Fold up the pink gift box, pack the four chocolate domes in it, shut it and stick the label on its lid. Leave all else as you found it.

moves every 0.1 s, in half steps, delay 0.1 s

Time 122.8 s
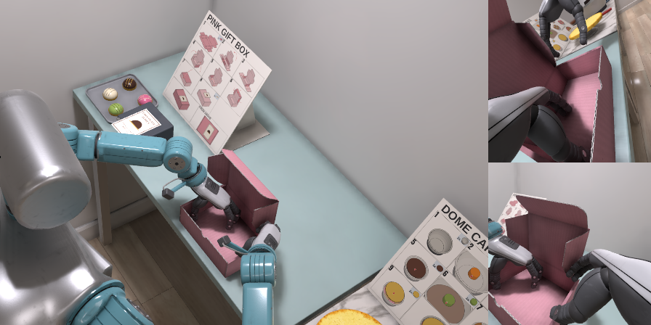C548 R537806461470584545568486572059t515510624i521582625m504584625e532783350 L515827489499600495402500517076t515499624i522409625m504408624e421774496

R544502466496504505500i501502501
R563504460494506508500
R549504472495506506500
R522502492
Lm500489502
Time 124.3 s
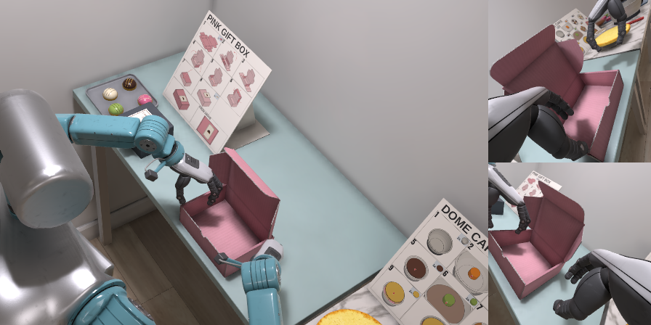C548 R540802441486597519555491583041t516521624i521575625m504577625e538770338 L501807491507599486401505488054t515487625i521420625m504417625e406772504

R501502498 L437476568491472493500t500498500i500501500m500502500e420486519
Rm500501500 L460482591t500505500i500496500
R502500501 L481490567
L495496526
L500500503500500500500t500502500
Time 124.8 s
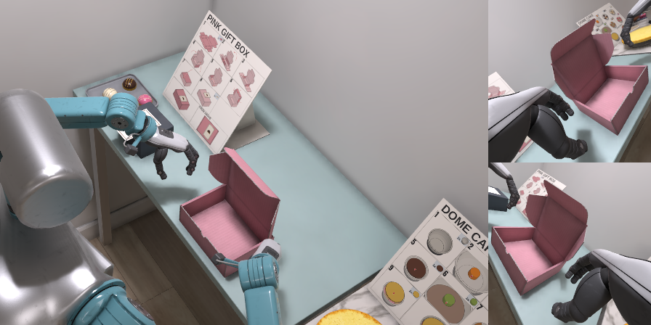C548 R540802440487598518554492584050t515515624i521579625m504579625e539770339 L489802507514597483405509471051t515486624i521420625m504419625e388769509

hold
hold
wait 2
R497500500 L498502496
hold
L500500497
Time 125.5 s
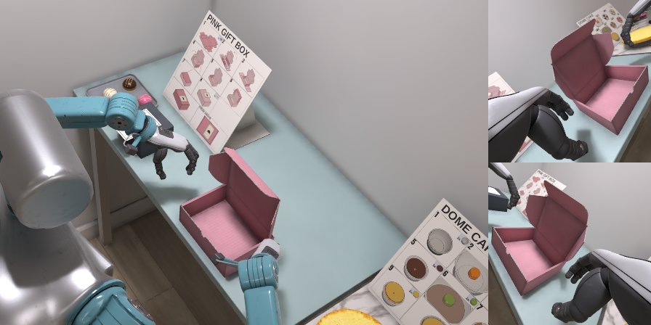C548 R539802440487598518554492584050t515515624i521579625m504579625e539770339 L489802506514597483405509470052t515487624i521420625m504419625e388769509

hold
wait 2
R498502499
R498502496 L497500498 B501501499
R499500494 L495500494 B503503498
R498500493 L493502492 B505504497
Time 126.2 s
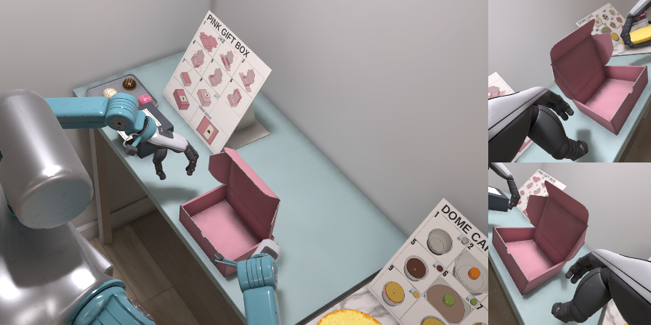C548 R539802440487598518554492584050t515515624i521579625m504579625e539770339 L489802506514597483405509471052t515487624i521420625m504419625e387769509

R496500492500498500500 L493502489500498500500 B507505496
R496500489 L489500484 B508506495
R493500487500496500500 L489500481500498500500 B509507494
R491500485 L486500482500496500500 B510507493
R492500484500498500500 L486502479 B511508492
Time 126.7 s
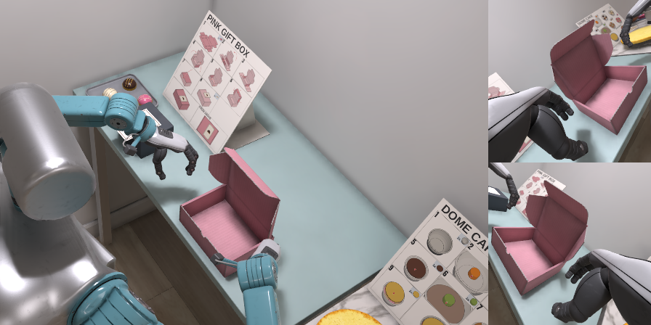C548 R539802440487598518554492584050t515514624i521579625m504579625e538768338 L489802506515597483405509471052t515487624i521420625m504419625e388770514

R493500482500496500500 L486500476499496502500 B512509492
R492500484 L484500475 B512510492
R493500482500496500500 L483500477500496500500 B513510492
R492502481 L484502475 B513509492
R492502481499496502500 L486500476500498500500 B512509492
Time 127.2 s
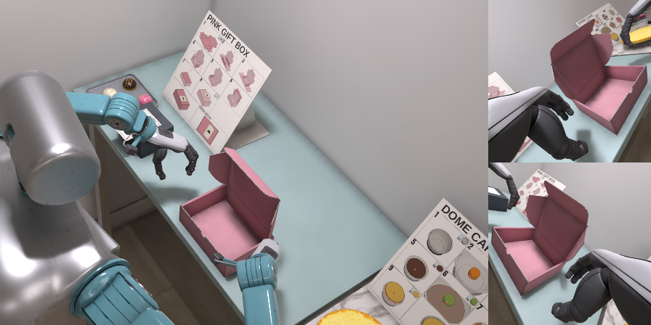C548 R539802440487597518554491584050t515514624i521579625m504579625e536764338 L489802506514597483405509471052t515487624i521420625m504419625e389772522

R492500481 L486500476500498500500 B512509492
R492498484500498500500 L484500478500496500500 B511509493
R494500485500498500500 L486500479 B510508493
R494502485500496500500 L487500480499498502500 B509507494
R495500486 L491500483500498500500 B509506495
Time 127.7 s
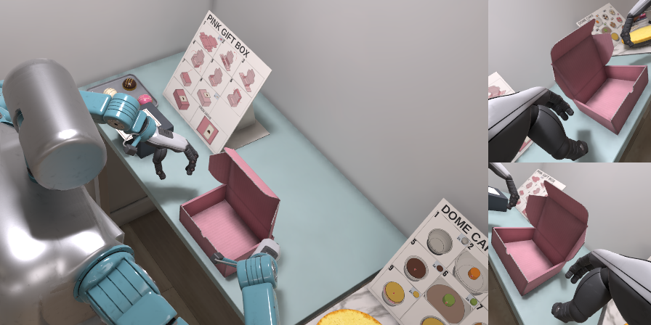C548 R539802440487597518554492583050t515514624i521579625m504579625e535759338 L489802506515597483405509471052t515487624i521420625m504419625e391773530

R495500491500498500500 L493500487 B507505496
R495500494 L493500489500498500500 B505504496
R498500493 L493500492 B504503497
L496500495
hold
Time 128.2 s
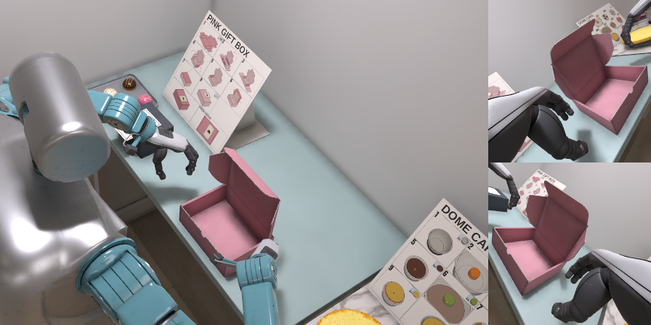C548 R539802440487597518554492584050t515514624i521579625m504579625e534755338 L489802506514597483405509471052t515487624i521420625m504419625e393774534

hold
hold
R500500500
hold
hold
L473502542503490502500
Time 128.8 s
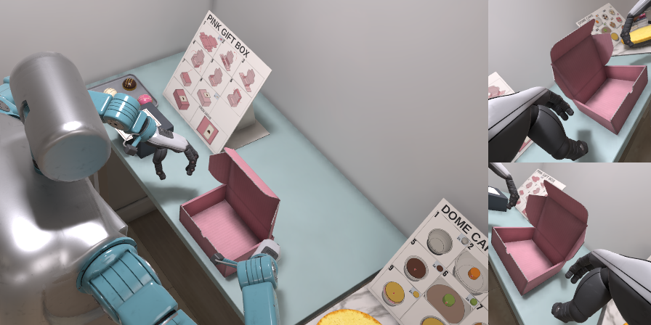C548 R539802440487597518554492583050t515514624i521579625m504579625e534755337 L489802506514597482405509471052t515487624i521420625m504419625e393774534

L446504587504482505500
L431504609505478506500
L433504610505478506500
L434504608507478508500
L435502607505478509500
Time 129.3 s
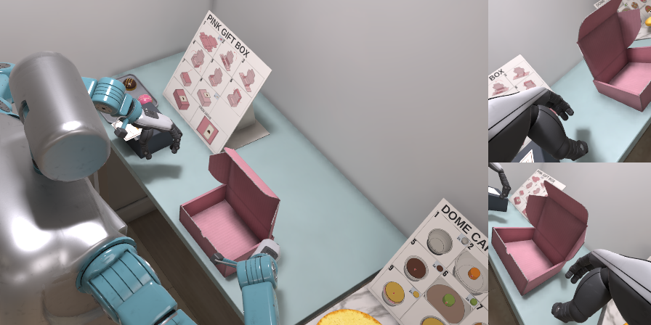C548 R539802440487597518554492583050t515514624i521579625m504579625e534755337 L477803526513598488410506457052t515487624i521420625m504419625e377767536

L432502607507478508500
L432504607505478506500
L434504605505476506500
L435504607507476508500
L434504608507478508500
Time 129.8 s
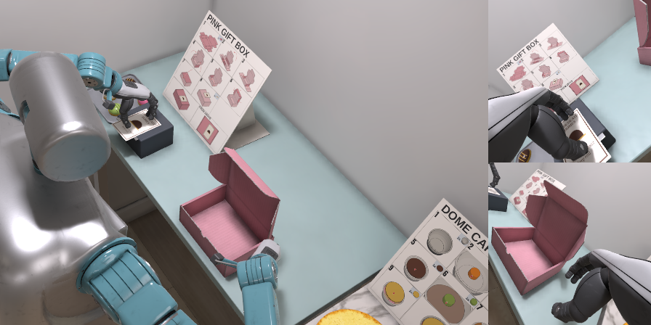C548 R539802440487597518554492583050t515514624i521579625m504579625e534755337 L459804555508600494420503440052t515487624i521420625m504419625e363755536

L435506607507478508500
L437510601505478506500e490480500
L446520590505482506500
L464542560504488505500
L483562525
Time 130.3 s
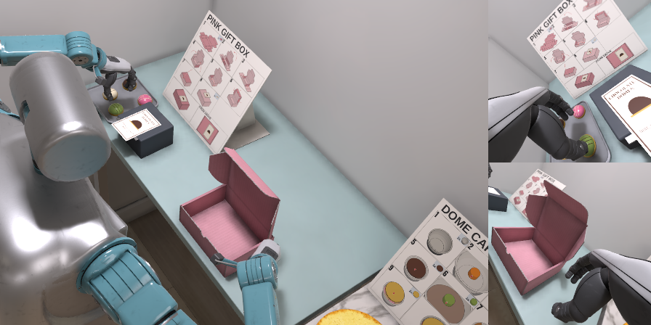C548 R539802440487597518554492583050t515514624i521579625m504579625e534755337 L443806582502600500433502426052t515487624i521420625m504419625e359750535

L495546506502498501500
L500518500
hold
hold
L500500500
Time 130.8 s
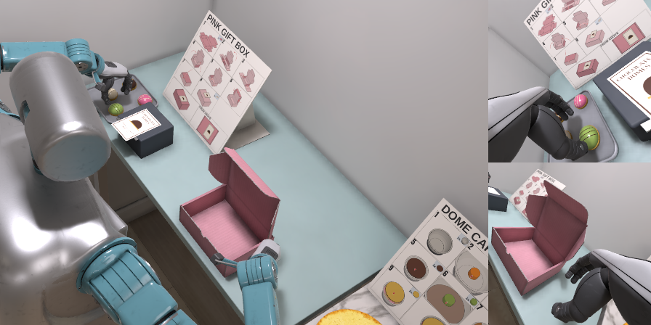C548 R539802440487597518554492583050t515514624i521579625m504579625e534755337 L441815585501600501435501424052t515487624i521420625m504419625e360753535

hold
hold
L499498502
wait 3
L502526501
L502552501
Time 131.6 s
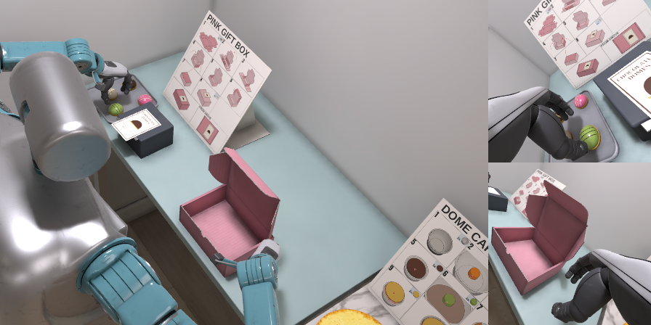C548 R539802440487597518554492583050t515514624i521579625m504579625e534755337 L441815586501600501435501424052t515487624i521420625m504419625e360753535

L501558498
L498544499
L498526499
hold
hold
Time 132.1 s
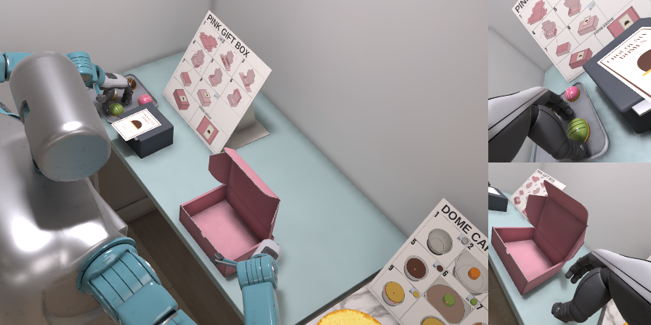C548 R539802440487597518554492583050t515514624i521579625m504579625e534755337 L441826586501600501435501424052t515487624i521420625m504419625e362758534

hold
Lt500495500i500505500m500505500
hold
Lt500495500i500505500m500505500
Lt500496500i500505500m500505500
Lt500496500i500504500m500505500
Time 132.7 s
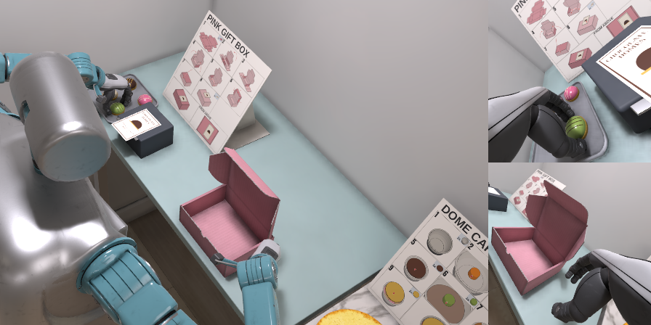C548 R539802440487597518554492583050t515514624i521579625m504579625e534755337 L441826586501600501435501424043t515483624i521425625m504424625e362758534

Lt500501500i500499500m500505500
Lm500505500
Lt500497500i500502500m499500500
Lt500491499i500505500m500500499
Lt500493499i500503500
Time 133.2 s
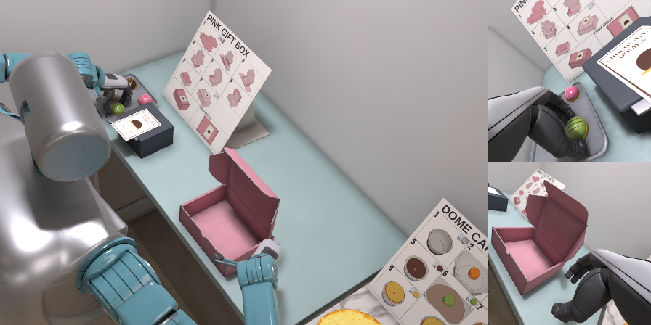C548 R539802440487597518554492583050t515514624i521579625m504579625e534755337 L441826586501600501435501424040t515483625i521426625m504430626e362758534

L500494500i500503499m500502499
L500484500m500502500
L502466501i500503499
L502448501t500497500i500502500m500501500
L500450500i500502500m500501500
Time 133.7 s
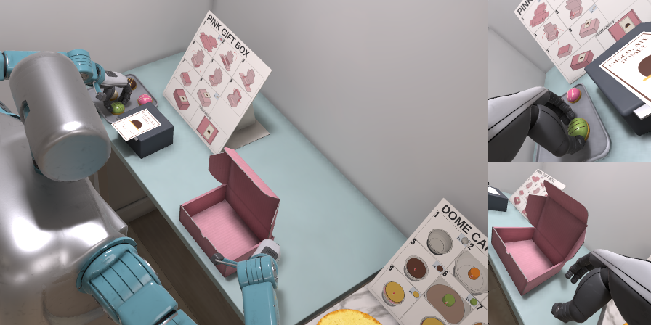C548 R539802440487597518554492583050t515514624i521579625m504579625e534755337 L441822586501600501435502424032t515477624i521430625m504430625e361757535

Lt500497500i500502500m500502500
L500494500i500502501m500504501
Lt500497501i500502501
Li500503500m500505500
Lt499496500i500505500m500506499
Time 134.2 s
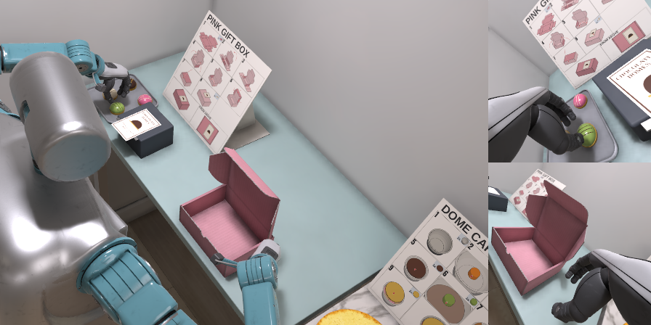C548 R539802440487597518554492583050t515514624i521579625m504579625e534755337 L441816586501600501435501424025t516473624i521432625m504434626e360754535

Lt499495500i500505500m500506500
Lt500495500i500504500m500505500
L500500500t500495500i500505500m500505500
Lt500495500i500505500m500505500
Lt500495500i500505500m500505500
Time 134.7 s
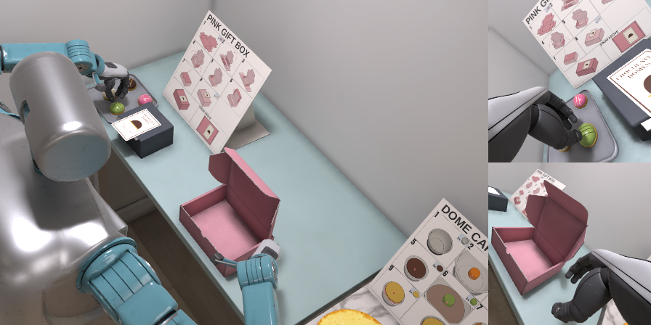C548 R539802440487597518554492583050t515514624i521579625m504579625e534755337 L441816586501600501435501424011t515467625i521439625m504442625e360754535

L500502500t500495500i500505500m500505500
L500502497t500495500i500505500m500504500
Lt500495500i500506500
L500500500t500496499i500503499m500502499
Lt500492498i500506498m500503499
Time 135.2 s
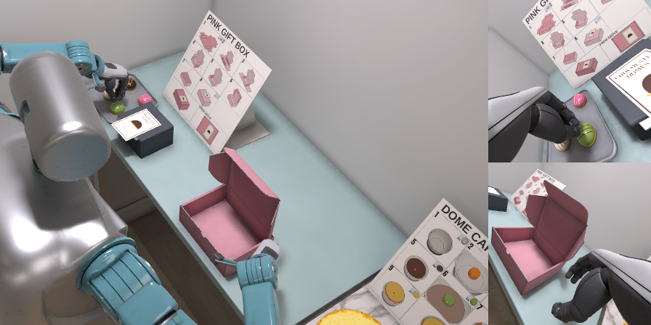C548 R539802440487597518554492583050t515514624i521579625m504579625e534755337 L441816585501600501435501424000t515460625i521447626m504449626e360754535

Lt500494498i500504498m500502499
Lt500496499i500503499m500501500
L502500501t500502500i500497500m500495501
L502502504t500516501i501483502m500480503
L502502507t500526500i500475500m500470501
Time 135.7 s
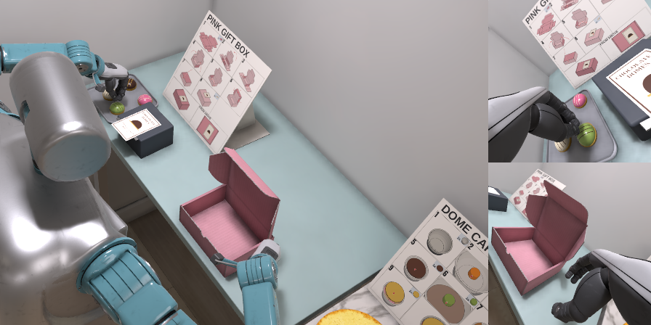C548 R539802440487597518554492583050t515514624i521579625m504579625e534755337 L441816586501600501435501424000t515458624i522447626m504449625e360754535

L502502507t500526499i499477499m500478499
Li499486499m500487498
hold
Lt500503500
hold
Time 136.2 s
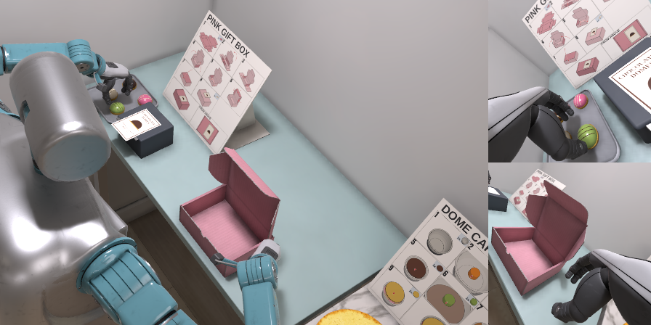C548 R539802440487597518554492583050t515514624i521579625m504579625e534755337 L441816587501600501435501424052t515487624i521420626m504420626e361755535

hold
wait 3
L500506500
L500512500
L500522500
L500530500
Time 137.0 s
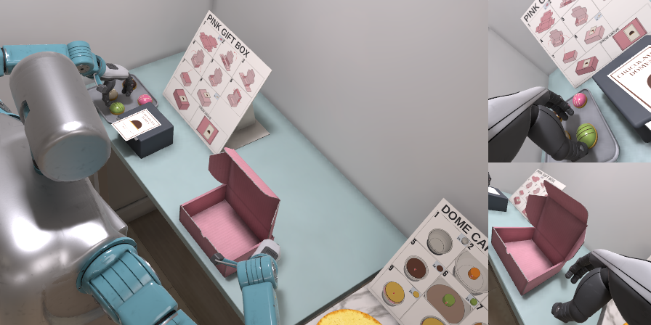C548 R539802440487597518554492583050t515514624i521579625m504579625e534755337 L441818587501600501435501424054t515488624i521419626m504419626e361755535

L499534502
L500532500
L500526500
L500520500
L500512500
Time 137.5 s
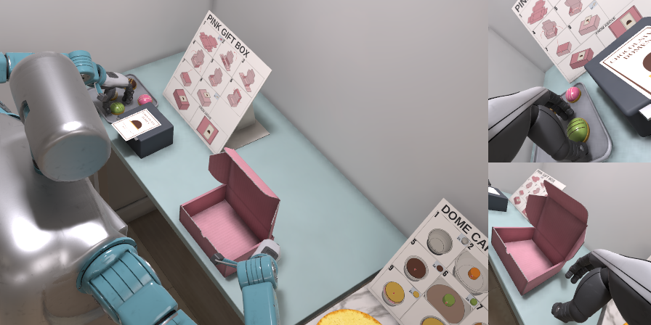C548 R539802440487597518554492583050t515514624i521579625m504579625e534755337 L441826587501600501435501424054t515488624i521419626m504419626e363759534

hold
hold
L500504500t501494501i500504500m500505500
L500502500i500505500
Lt500494500i500506500m500505500
Li500506500m500506500
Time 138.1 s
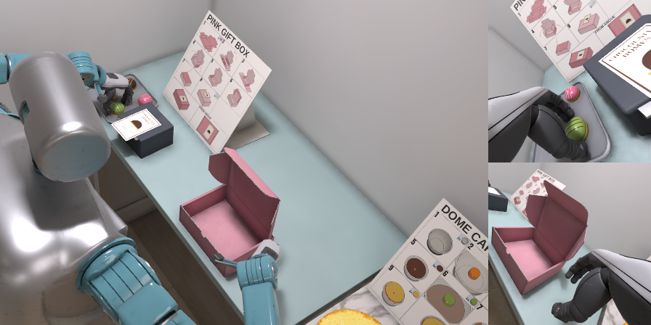C548 R539802440487597518554492583050t515514624i521579625m504579625e534755337 L441826587501600501435501424048t515486625i521423626m504423626e363759534

Lt500495500i500506500m500506500
Lt500495500i500507500m500506500
Lt500499500i500501500m500506500
Lm500506499
Lt501496499i500505499m500501499
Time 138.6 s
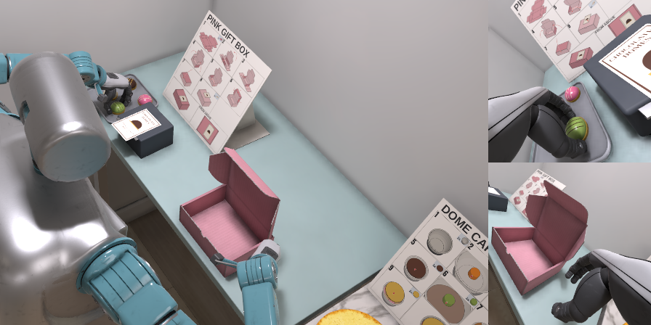C548 R539802440487597518554492583050t515514624i521579625m504579625e534755337 L441826587501600501435501424040t515485625i521428626m504431626e363759534

Lt501491499i500508499m500501499
Lt501490499
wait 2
L500500500
L500496500
L500490500
L500484500
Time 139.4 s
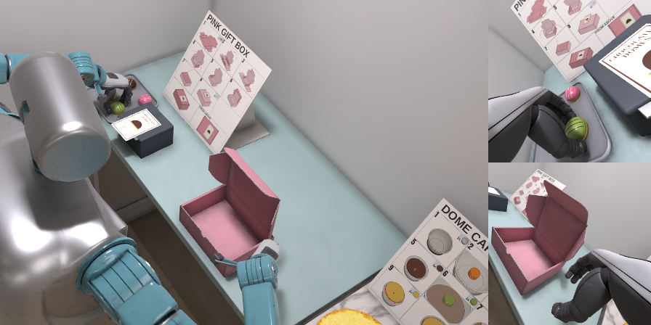C548 R539802440487597518554492583050t515514624i521579625m504579625e534755337 L441826587501600501435501424038t515484625i522430626m504432625e363759534

L500478500t500492499i499507498m500503499
L500472500i499506499m500503500
L499464502t500497500i499505499m500502500
L500462500t501496499
L500476500t501495499
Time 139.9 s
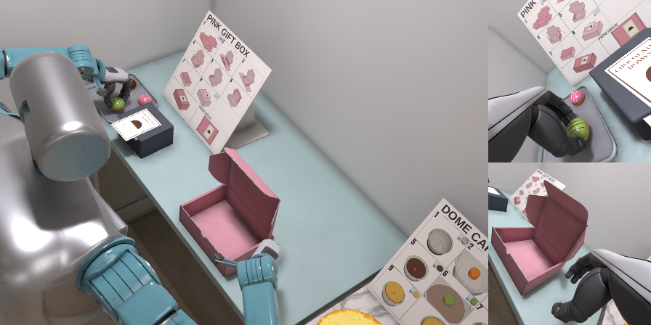C548 R539802440487597518554492583050t515514624i521579625m504579625e534755337 L441820587501600501435502424032t515481624i521433626m504434625e362756535

L500490500i500504499
hold
hold
hold
L500464500
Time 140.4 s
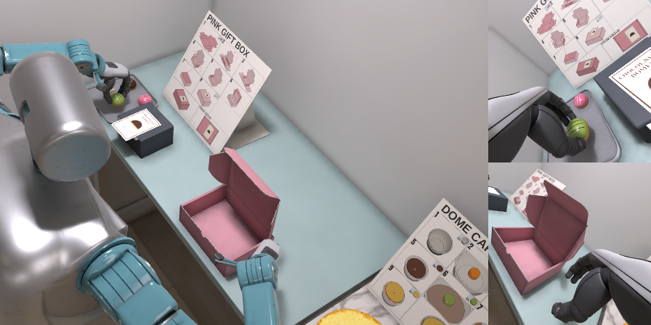C548 R539802440487597518554492583050t515514624i521579625m504579625e534755337 L441816587501600501435501424032t515481624i521433626m504434625e361755535

L504428495
L513420477500508500500
L524442453500518500500
L541468428500526500500
L552490406500534500500
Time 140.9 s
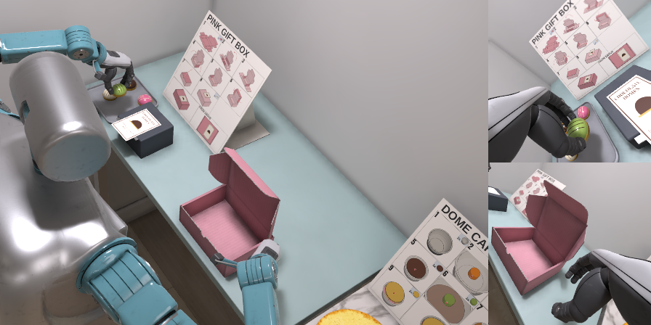C548 R539802440487597518554492583050t515514624i521579625m504579625e534755337 L445802580501600502429502430032t515481624i521433626m504434625e359750535

L558502393498538499500
L559504391498538499500t500494500i500505499
L559502391500538500500t500493499m500502499
L558502393499540502500e535524510
L558502393497540500500
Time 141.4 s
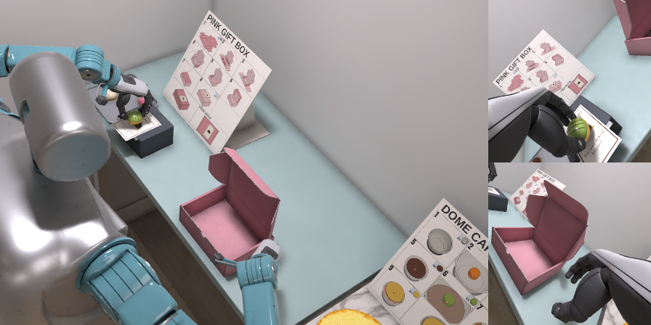C548 R539802440487597518554492583050t515514624i521579625m504579625e534755337 L460802552502600501409502458032t515481624i521433626m504434625e363754536

L559502394498538499500
L559502394500538500500
L558502393500538500500t501493499
L558502393498538499500
L558502393498540499500
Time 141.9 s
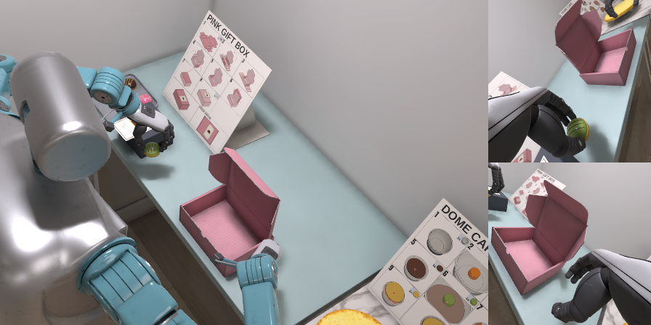C548 R539802440487597518554492583050t515514624i521579625m504579625e534755338 L475802524501600500400502492032t515480624i521433626m504434625e378764538

L559500394500540500500
L559502394500538500500
L564502398498534499500
L569502404498528499500
L578504419e603514471
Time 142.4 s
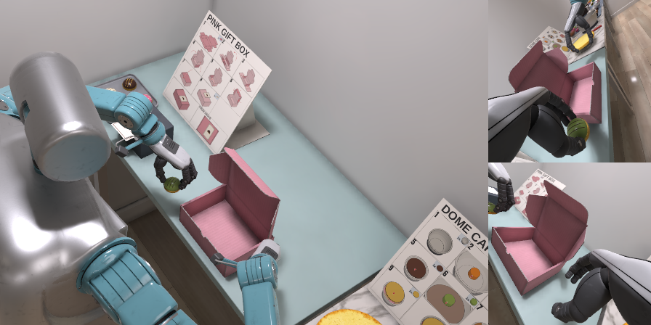C548 R539802440487598518554492583050t515514624i521579625m504579625e534755338 L491803496502600499403502525032t515480624i521433626m504434625e401773535

L584506434500504500500
L585506442500498500500
L584506446
L585506449500496500500
L582510452498496499500
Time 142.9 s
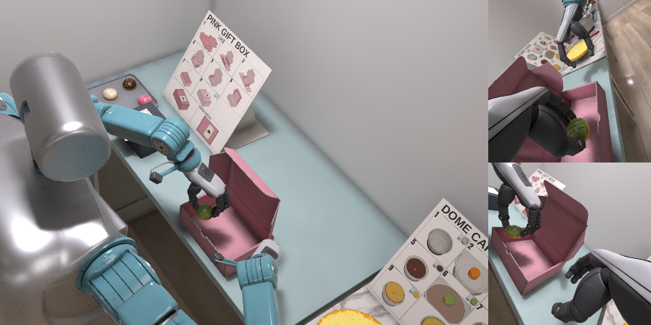C548 R539802440487598518554492583050t515514624i521579625m504579625e534755338 L512804479501600499404501528032t515480624i521433626m504434625e427775525

L573524468500496497500
L561542486
L547556508
L535564520
L521560519
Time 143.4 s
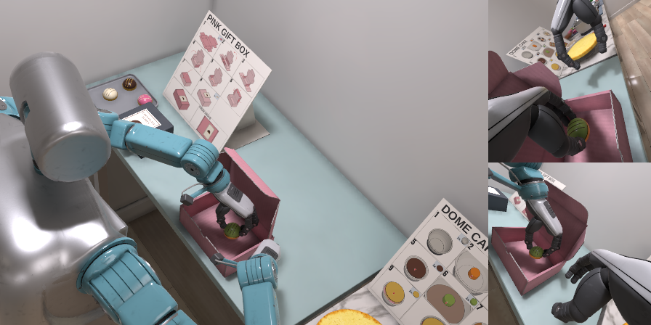C548 R539802440487597518554492583050t515514624i521579625m504579625e534755338 L529814475501600499404501526032t515480624i521433626m504434625e440776513

L510550510
L502542504
L500534500
L500522500
hold
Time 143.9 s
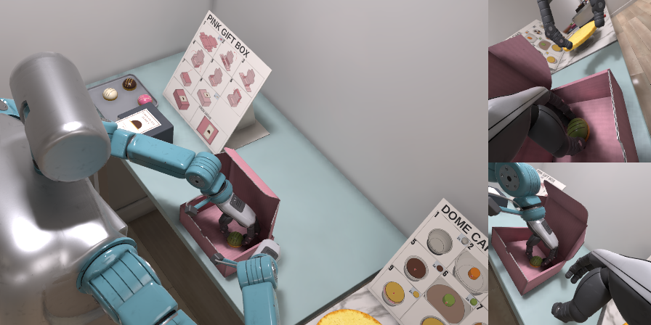C548 R539802440487597518554492583050t515514624i521579625m504579625e534755337 L531826476502600499404502526032t515480624i521433626m504434625e440780510

hold
Lt501495499i500504499
Lt500498500i500501500m500501500
Lt500501500i500499500m500499500
Lt500501500i500498500m500498500
Lt500502500i500498500m500497500
Lt500503500i500498500m500497500
Lt500506500i500493500m500493500
Lt500508500i500488499m500489500
Lt500504500i500491499
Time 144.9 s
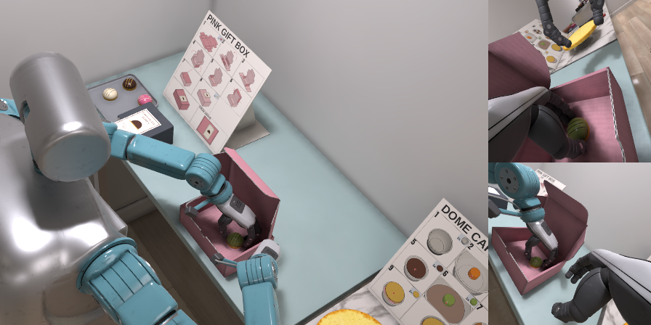C548 R539802440487597518554492583050t515514624i521579625m504579625e534755337 L531826476502600499404502526044t515486624i522427626m504427625e440780510

Lt501500500
L498494499t500498500
L497468498t500498500
L495440496
L484424488e504472521
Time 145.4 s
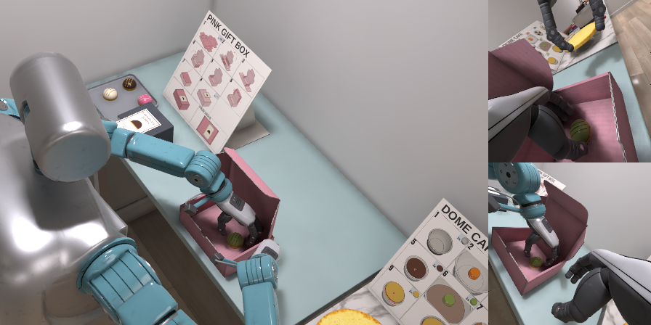C548 R539802440487597518554492583050t515514624i521579625m504579625e534755337 L531822476502600499404502526052t515487624i522420625m504420625e440779511

L468422483e498476526
L444436497e475486536
L423454519499502502500
L406474543499504502500
L392490561
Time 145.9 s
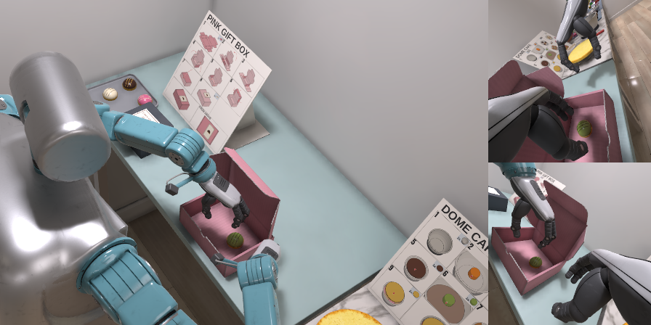C548 R539802440487597518554492583050t515514624i521579625m504579625e534754337 L517805477502600499404502527052t515487624i522420625m504420625e435775519

L387496572502504501500
L387496577499502502500
L399498591499488502500
L412502607499472502500
L426502615500460503500
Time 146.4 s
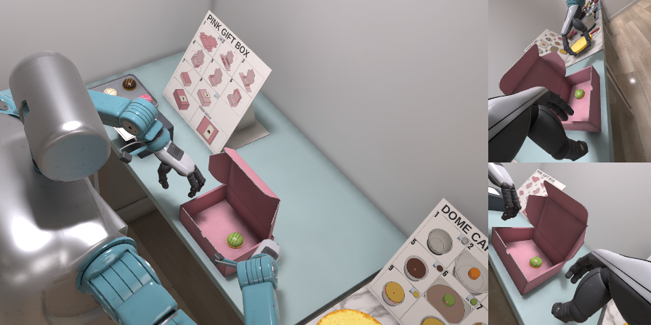C548 R539802440487597518554492583050t515514624i521579625m504579625e534754337 L490804498502600499403503523052t515487624i522420625m504420625e405774534

L434502615500454503500
L438502616500452500500
L438502616500454500500e414458507
L438502616502454501500
L440502618502454501500
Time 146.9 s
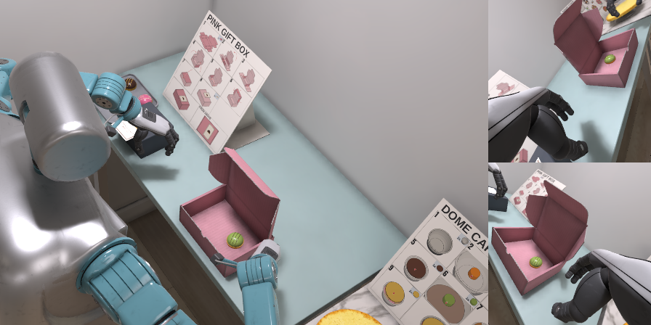C548 R539802440487597518554492583050t515514624i521579625m504579625e534755337 L473804528502600500402502482052t515487624i522420625m504420625e379766537

L438502616500452500500
L438500616500452500500
L438502616502454501500
L438502616502454501500
L438502616500454500500
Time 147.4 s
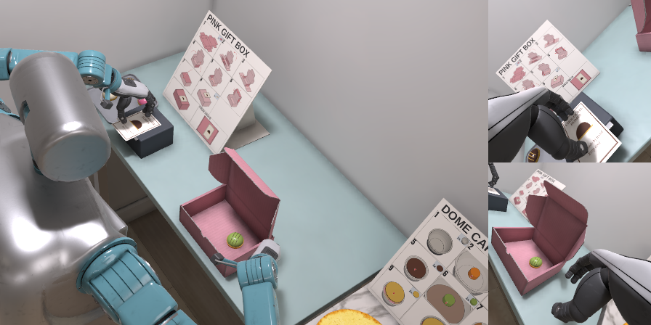C548 R539802440487597518554492583050t515514624i521579625m504579625e534755337 L457805559501600501418502443052t515487624i522420625m504420625e364756536

L439500615500454500500
L439500615502452501500
L439502615502452501500
L440508610502456501500
L447518598502460501500e519508507
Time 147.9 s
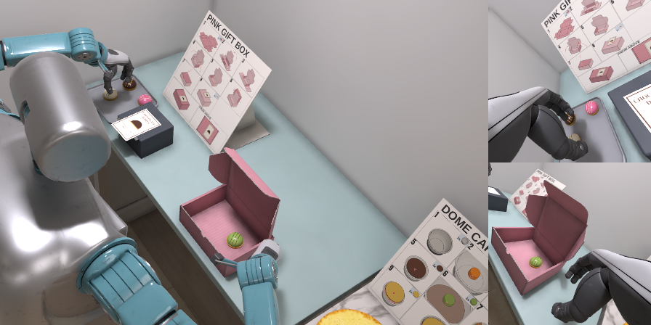C548 R539802440487597518554492583050t515514624i521579625m504579625e534755337 L440805590501600501449501414052t515487624i522420625m504420625e361753536

L467542566502474501500
L487560530502488501500
L497548508
hold
L501502498
